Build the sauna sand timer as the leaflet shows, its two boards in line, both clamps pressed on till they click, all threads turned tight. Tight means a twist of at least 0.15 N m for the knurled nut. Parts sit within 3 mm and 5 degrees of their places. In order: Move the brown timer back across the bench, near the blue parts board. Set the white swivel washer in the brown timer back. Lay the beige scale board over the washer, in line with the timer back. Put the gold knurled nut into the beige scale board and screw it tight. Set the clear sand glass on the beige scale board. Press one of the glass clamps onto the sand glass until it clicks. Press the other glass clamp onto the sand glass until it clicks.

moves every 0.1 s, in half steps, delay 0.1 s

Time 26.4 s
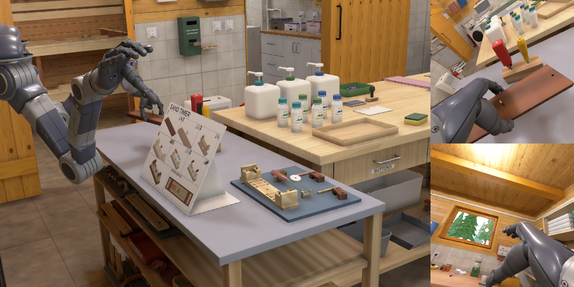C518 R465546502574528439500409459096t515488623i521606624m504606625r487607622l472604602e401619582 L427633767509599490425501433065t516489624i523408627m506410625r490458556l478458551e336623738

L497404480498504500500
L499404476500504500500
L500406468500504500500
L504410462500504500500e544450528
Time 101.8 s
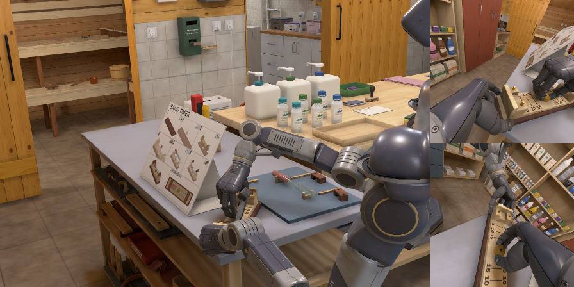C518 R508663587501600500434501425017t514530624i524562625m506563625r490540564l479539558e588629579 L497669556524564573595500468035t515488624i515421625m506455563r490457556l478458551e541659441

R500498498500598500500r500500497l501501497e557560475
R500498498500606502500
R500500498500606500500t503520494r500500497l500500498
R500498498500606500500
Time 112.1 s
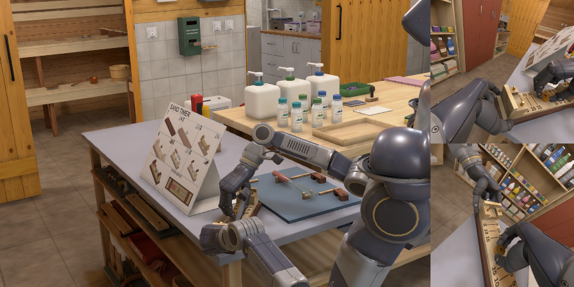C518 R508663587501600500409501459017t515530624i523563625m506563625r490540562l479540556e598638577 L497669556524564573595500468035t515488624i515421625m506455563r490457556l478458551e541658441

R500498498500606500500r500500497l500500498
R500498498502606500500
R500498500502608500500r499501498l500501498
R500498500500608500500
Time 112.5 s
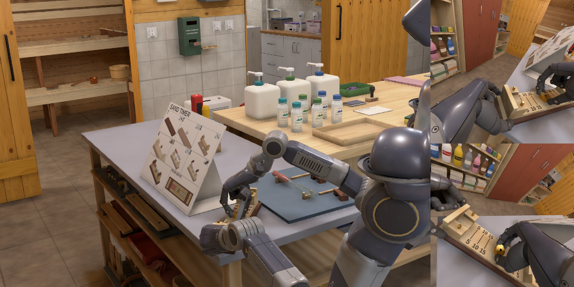C518 R508663586500600499407501537017t515530624i523562625m506562625r491540559l479539553e601647568 L497669556524564573595500468035t515488624i515421625m506455563r490457556l478458551e541658441

R500498500500608500500e441486483
R500498500502608500500m500491497r500501499l500501499
R500498500502606498500
R502498500500604498500
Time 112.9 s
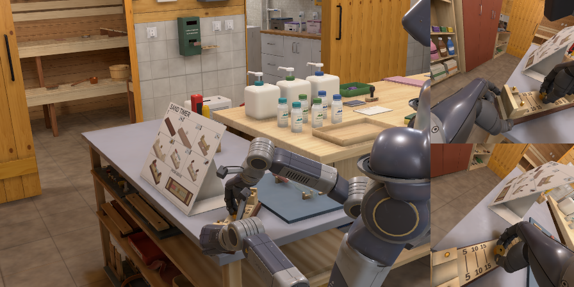C518 R508663586499600499464500593017t515530624i523562625m506562625r490541557l479541552e589645563 L497669556524564573595500468035t515488624i515421625m506455563r490457556l478458551e541659441

R502498500500588498500r500501499l500501500
R502498500500564500500
R502498498500536500500
Lt501478497
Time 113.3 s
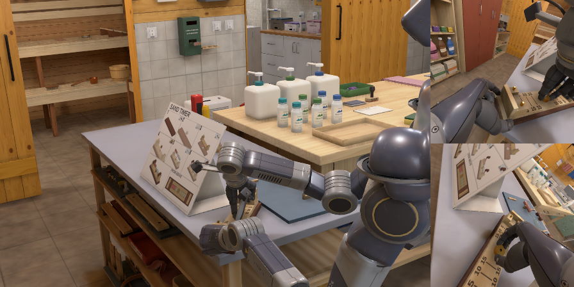C518 R508663587499600500528500596017t514530624i523562625m506562625r490542556l478542551e575638558 L497669556524564573595500468035t515488624i515421625m506455563r490457556l478458551e541659441

hold
hold
R502498500500498500500t501510497i499495498m500495498
R502498500500492500500t500499500i500499500m500499500
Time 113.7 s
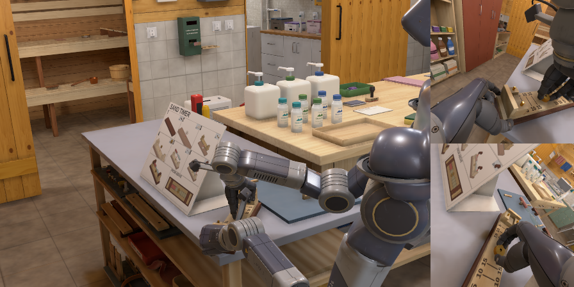C518 R508663587500600500533500594017t514530624i524562625m506562625r490542556l478542551e573637557 L497669556524564573595500468035t515488624i515421625m506455563r490457556l478458551e541659441

R502498498500472500500t500499500i500502500m500502500e521510515
R502498498500448500500t500498500i500503500m500503500
R502500500500422500500t500497500i500504500m500504500
R500500500500404500500m500503500
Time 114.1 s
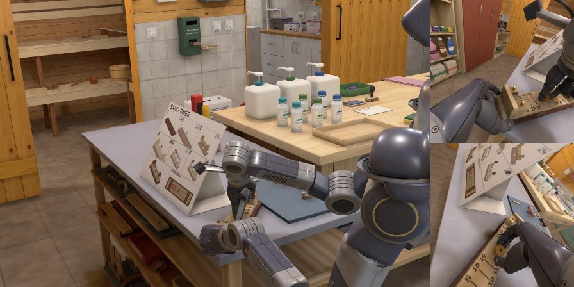C518 R508663587500600500504500600022t515527624i524565625m506565625r490542556l478542551e578640560 L497669556524564573595500468035t515488624i515421625m506455563r490457556l478458551e541659441

R502500498500396500500t500497500e577532524
R502500498500392500500t500499500i500501500m500502500r500498502l500499501
R502500498500392500500i500501500r500498506l501498505
R502500498498392500500l500499503
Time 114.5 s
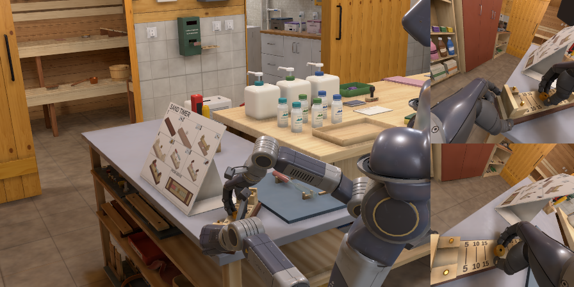C518 R508663586501600500431501573028t515525624i524567625m506568625r490541557l478541552e594647565 L497669556524564573595500468035t515488624i515421625m506455563r490457556l478458551e541659441

R502498500498392500500m501500500l501499505
R502498502498394502500r500500502l500499504e516474541
R500498500498394502500r500500502
R500498500498392500500r500500502l500499502
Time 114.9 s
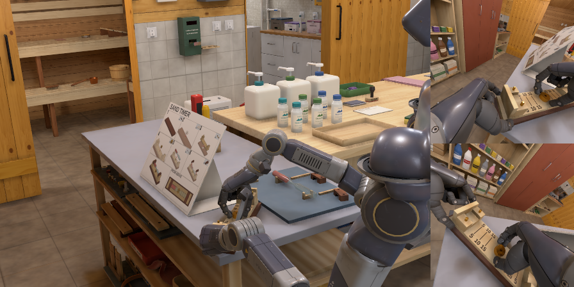C518 R508663586501600500400501500028t515525624i524568626m506568625r490540563l478539558e602645571 L497669556524564573595500468035t515488624i515421625m506455563r490457556l478458551e541659441

R502498500500392500500r500500502
R502498500500396502500r500500502l501500501
R500496498498412500500
R500496498498434500500r500500501
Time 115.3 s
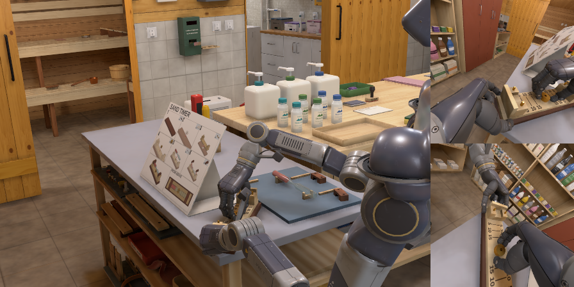C518 R508663587500600500430500429028t515525624i524568626m507568625r490540565l479539559e594633579 L497669556524564573595500468035t515488624i515421625m506455563r490457556l478458551e541659441

R502498498500464502500
R502498498
hold
hold
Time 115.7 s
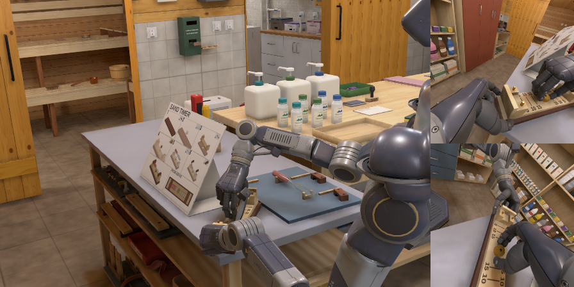C518 R508663587500600500448500415028t515525624i524568626m507568625r490540566l479539560e587626580 L497669556524564573595500468035t515488624i515421625m506455563r490457556l478458551e541659441

Rt500504500i500495500m500496500
R502500498500502500500t500505500m500495500
R502500498500504500500t500505500i500494500m500495500
R502500498500504500500t500499500i500494500m500495500
R502500498500504498500t501502500i500499500m500499500
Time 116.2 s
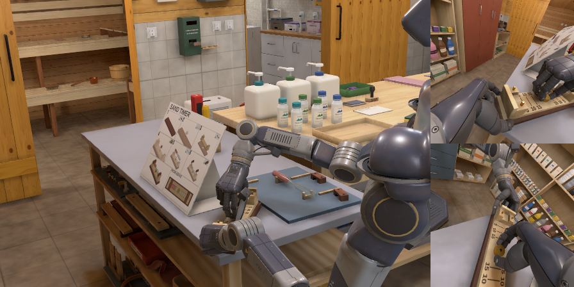C518 R508663587500600500447500415021t515528625i524564626m507564626r490540566l479539560e587626580 L497669556524564573595500468035t515488624i515421625m506455563r490457556l478458551e541659441

R502500498500508498500t501510497i499496498m499496498r500500499l500500499
R502500500500526500500t502518495i499494497m499494497r500500497l500500497
R502498500500552500500t502522493i498491497m499491496
R500498498502578500500t502517495i499493498m500492497r500500497e555552489
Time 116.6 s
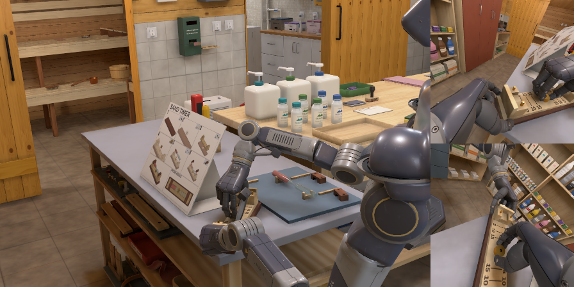C518 R508663586501600500438500421019t515529624i524562625m506563625r490540565l479539558e589628580 L497669556524564573595500468035t515488624i515421625m506455563r490457556l478458551e541659441

R500500498502596500500t502513496i499494498m500493497r500500497l501501497
R500498498500604502500t502514496i499493498
R500498498500608500500t502516496i498492498m500492497r500500497
R500498498500608500500t502518494i498491497m500491496r500501497l500500498
